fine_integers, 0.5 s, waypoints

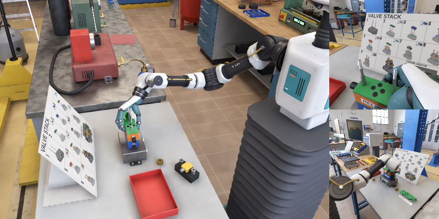R 549 -377 943, 17 59 -79, 98 -15 9, 44, tips 15 16 124, 21 76 125, 4 74 126, -13 73 121, -27 74 109. Base. Camera 906 539 1725, -41 -71 -58, -88 48 2
54933,-37651,94297,-20060,-17741,-7767,4407,1478,1579,12436,2126,7618,12535,368,7354,12585,-1283,7327,12136,-2699,7443,10911,0,0,0

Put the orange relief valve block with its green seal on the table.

54905,-37626,94296,-20052,-17743,-7776,2437,2138,7132,9915,1993,4382,11509,413,5472,11941,-1192,6310,11961,-2791,6883,10911,-15,-17,-3
